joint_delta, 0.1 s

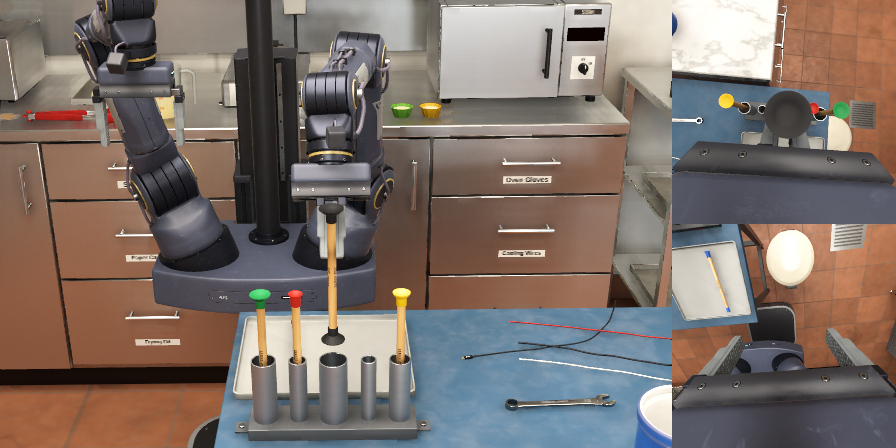R joints -28 18 0 59 -19 112 23, 419 -154 376, 0 0 -100, 0 -100 0, 110. L joints -32 36 -28 56 -9 64 10, 655 151 286, 51 1 -86, 1 -100 0, 11. Torso joints 472. Base. Camera 1844 174 847, -92 -1 -40, -1 100 -1

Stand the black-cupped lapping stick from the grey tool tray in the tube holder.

R500499500500500500500500 L523529508465512497493490 B500500500
